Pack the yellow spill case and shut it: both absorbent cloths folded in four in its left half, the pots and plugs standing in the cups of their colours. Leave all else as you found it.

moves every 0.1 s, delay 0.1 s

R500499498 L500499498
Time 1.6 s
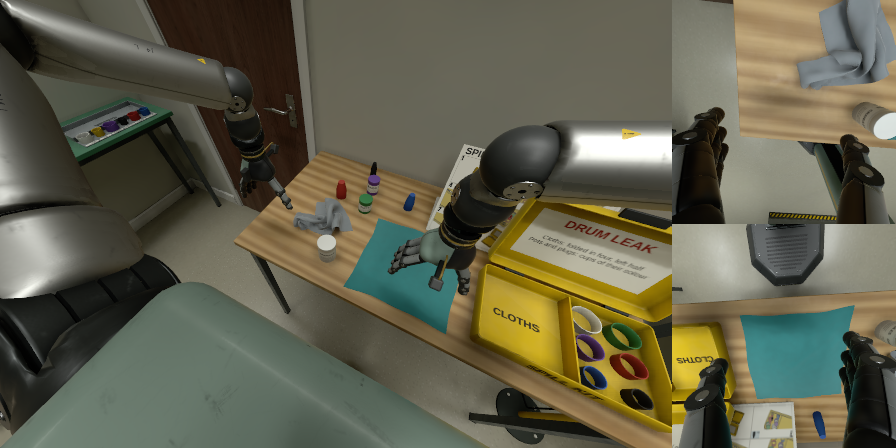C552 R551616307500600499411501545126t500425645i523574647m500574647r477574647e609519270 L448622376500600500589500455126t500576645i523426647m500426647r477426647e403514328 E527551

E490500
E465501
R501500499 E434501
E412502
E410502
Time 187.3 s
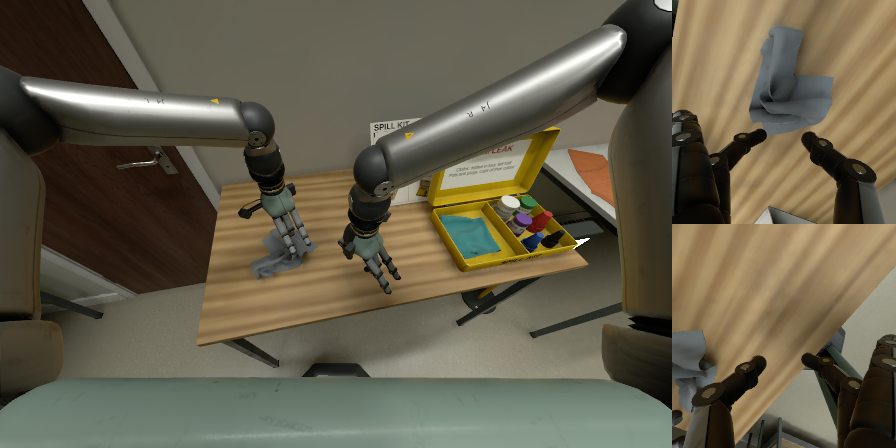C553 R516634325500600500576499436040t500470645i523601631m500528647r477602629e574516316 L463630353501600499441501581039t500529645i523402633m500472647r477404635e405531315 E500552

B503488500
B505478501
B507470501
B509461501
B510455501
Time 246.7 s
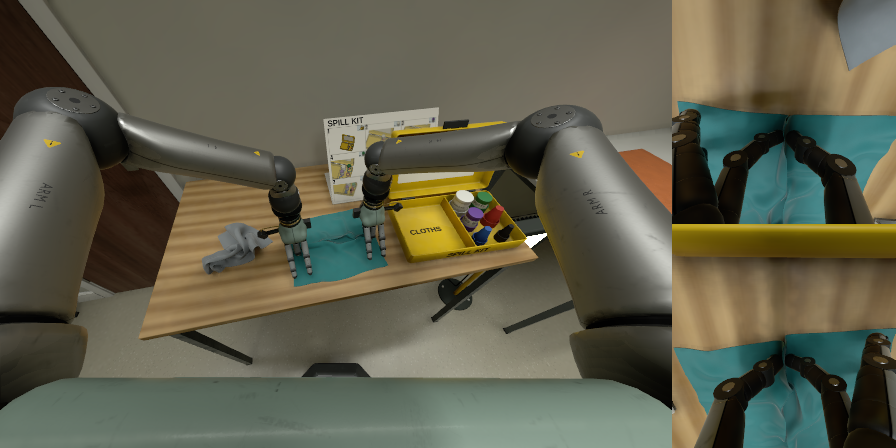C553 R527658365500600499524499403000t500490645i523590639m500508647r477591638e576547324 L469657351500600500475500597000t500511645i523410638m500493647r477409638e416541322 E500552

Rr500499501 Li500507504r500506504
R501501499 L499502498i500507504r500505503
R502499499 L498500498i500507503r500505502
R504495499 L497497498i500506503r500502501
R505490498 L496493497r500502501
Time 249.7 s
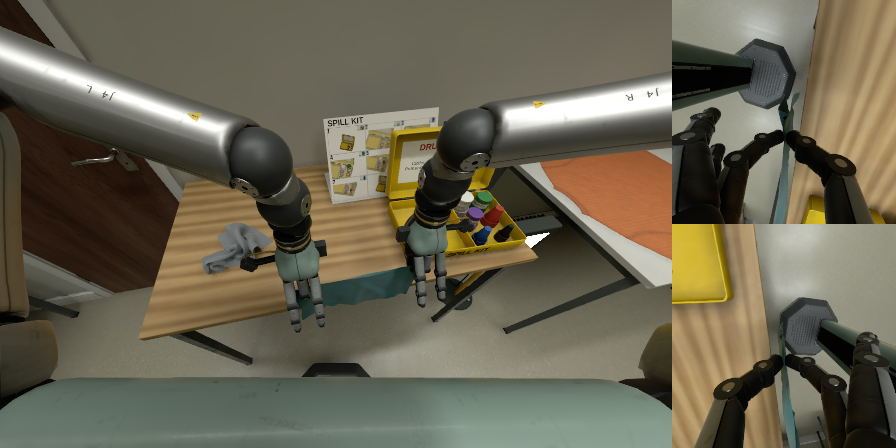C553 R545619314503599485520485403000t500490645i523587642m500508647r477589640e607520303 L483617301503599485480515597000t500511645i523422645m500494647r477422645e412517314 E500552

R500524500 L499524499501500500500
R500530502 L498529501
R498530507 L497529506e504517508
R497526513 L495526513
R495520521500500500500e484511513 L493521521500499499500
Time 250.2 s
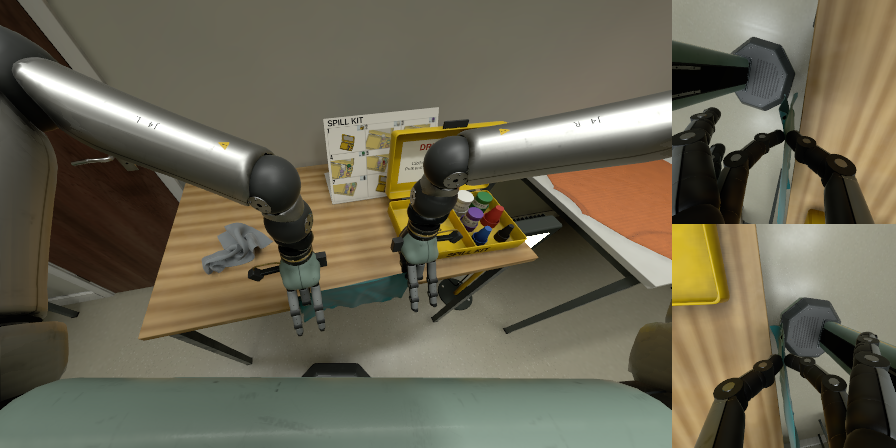C553 R545633316503599485520485403000t500490645i523587642m500508647r477589640e604529309 L482631303503599486480515597000t500511645i523422645m500494647r477422645e415526318 E500552

R493515528e481507513 L492516528
R493513532499500499500 L491514532499500500500
R493513532 L491513533
R493513532499500500500 L492513533
R493512532 L492513532499500500500
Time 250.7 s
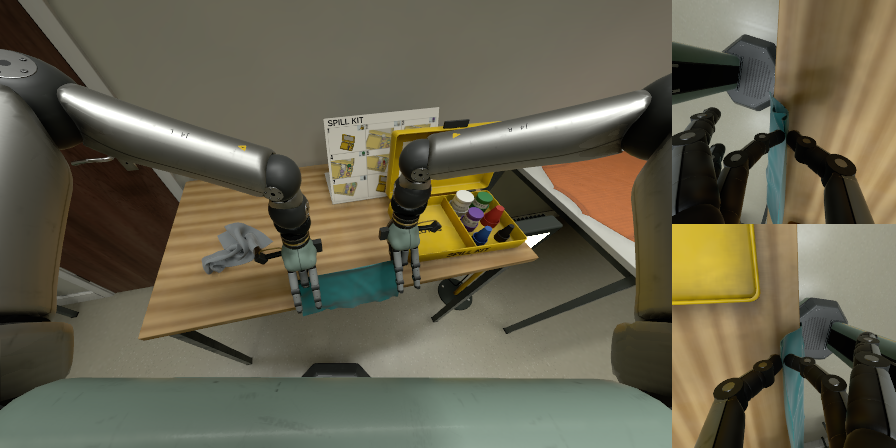C553 R541642333504598483520483404000t500490645i523587641m500508647r477589640e593534316 L479640319504599484480517596000t500511645i523422645m500494647r477422645e413532319 E500552

R493512533499500500500 L492513533
R493512532 L491512533499500499500e508508504
R492511532499500499500 L491511534498500499500e508505504
R492511533498500499500 L491512534498500499500
R493512533497500499500 L492512533498500500500
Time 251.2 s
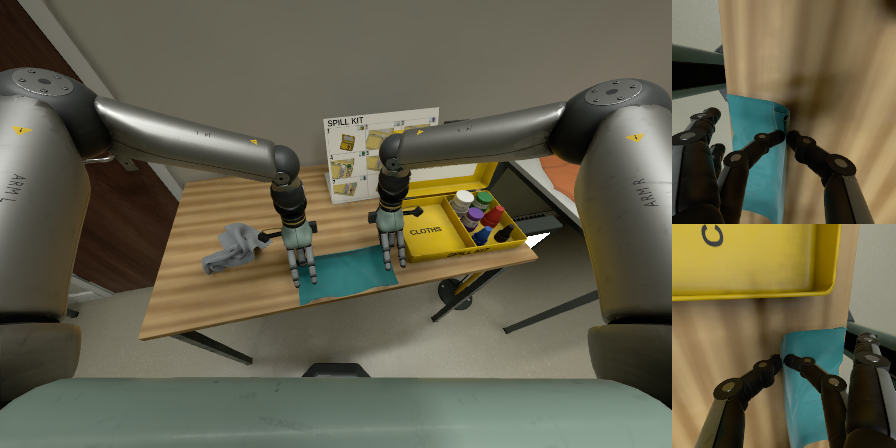C553 R538649349504598481520480404000t500490645i523587641m500508647r477589640e582539321 L475647336505598480480520596000t500511645i523422645m500494647r477422645e416536321 E500552

R493512532497500500500 L492511533497500500500
R494511530497500500500 L492510532497500500500
R495509526498500499500 L494508527498500499500
R496506519499500499500 L495506520e512515504
R498503511t500513494i500503498m500481490 L497503511500500500500t500487494i500499499m500521489r500499499e508514503
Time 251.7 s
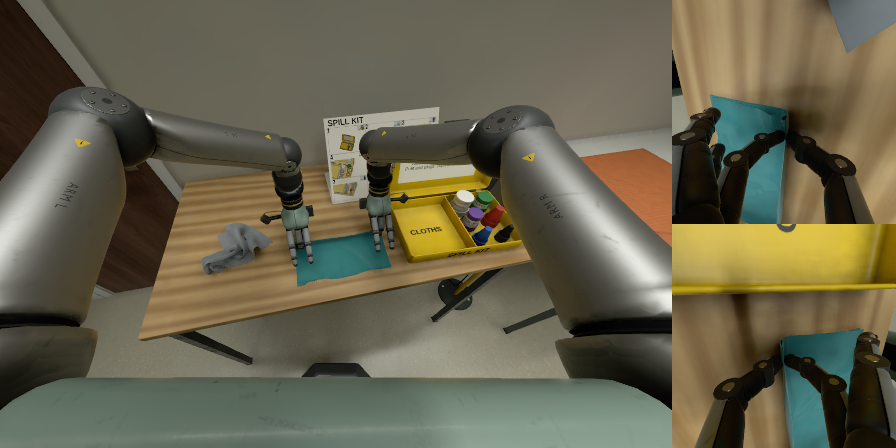C553 R534656368506596474520473406000t500490645i523587641m500508647r477589640e556550325 L471653355506597475480526594000t500511645i523422645m500493647r477422645e425543324 E500552

Rt500505497i500504497m500491495r500505496 L499501503t500495497i500490495m500510494r500490495
R501499500t500494499i500511492m500505498r500510493 Lt500505499i500486492m500494498r500480488
Rt500488500m500512500r500508494 Lt500510500i500481489m500487499
Rt500487500m500513500r500509493 Lt500512500i500486491m500485500r500487491
Rt500491501m500509501r500507494 Lt500508501i500489492m500489501r500491493
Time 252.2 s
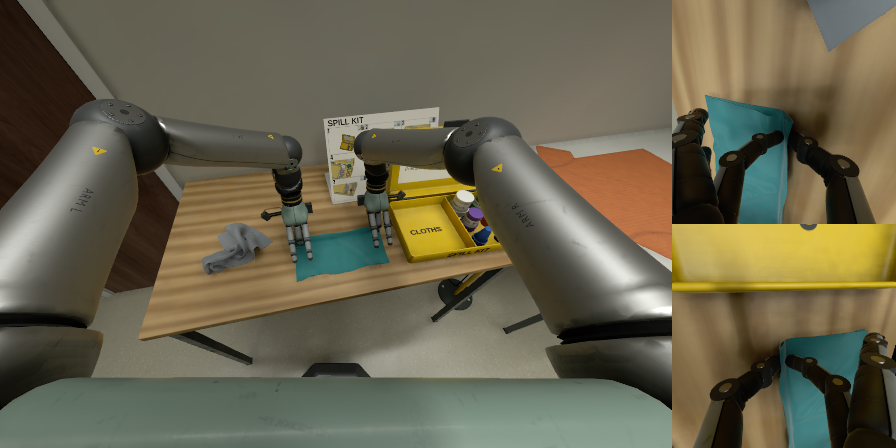C553 R533656370506596474520473406012t500484644i523595635m500514646r477597634e554552325 L471654357506597474480526594012t500516645i523406636m500487646r477405635e426545324 E500552

Ri500504496 Li500494495m500496500r500494495
Ri500504496r500502498 Lt500501500m500499500
R500499499501500500500t500495500m500503500 L500498500501500500500t500503500m500497500
R499498504503500501500t500491500i500505495m500506500r500502498 L499497505502500500500t500506500m500494500
R499496508505500501500t500490500 L498496509505500501500
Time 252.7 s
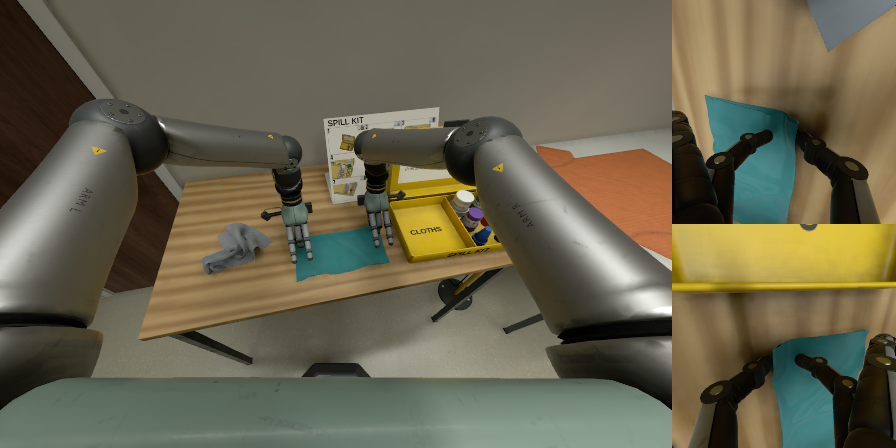C553 R533656371506597475520475405026t500478645i523597634m500521646r477600631e555551325 L471654357506597475480525595027t500523645i523398629m500478646r477398629e425545324 E500552

R498492510506501501500t500493500 L498492511507500502500
R498485508508500502500t500498500e516493500 L499485509509500502500
R500476504511500502500t500501500e530483498 L499476504510500502500
R501470500511500502500 L500470499511500502500
R501469496510500503500 L501470496510500502500
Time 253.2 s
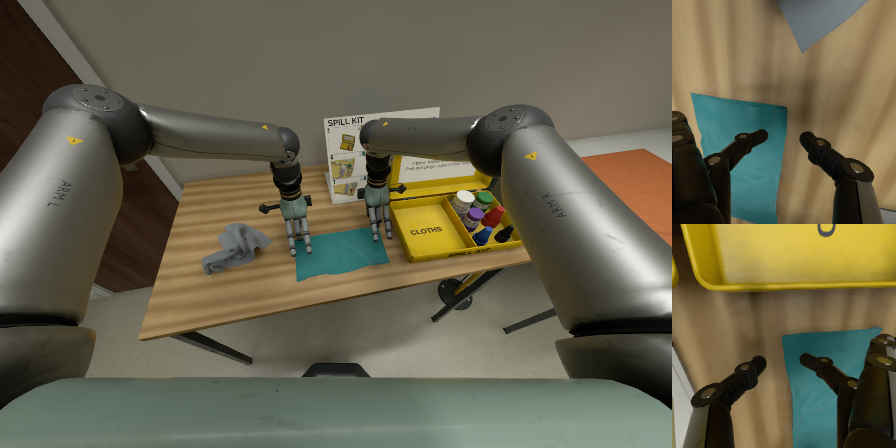C553 R533650375503599488520488403038t500471645i523598633m500526646r477601631e564546324 L470648362503599488480512597036t500527645i523397629m500474646r477398629e422539322 E500552

R501476494508500502500 L501477495508500502500
R501488497504500501500 L500489496
hold
hold
R499500499 L500500500
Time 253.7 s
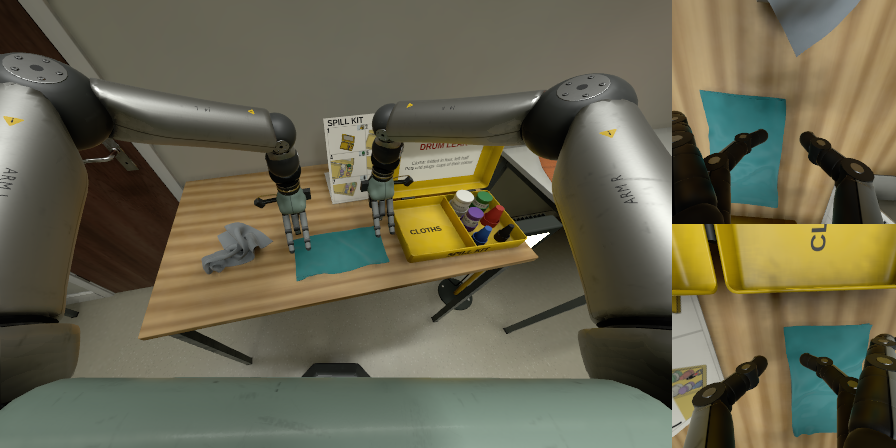C553 R533640375500600499521499402037t500472645i523598633m500526646r477601631e575538322 L470638362501600500480500598036t500527645i523397629m500474646r477398629e417532320 E500552

R499499496500502500500
R498499493501505500500
R495500490502510501500 L501499498500501500500
R491501485502516501500 L503500499500505500500
R487502480503523502500 L507501500499510500500
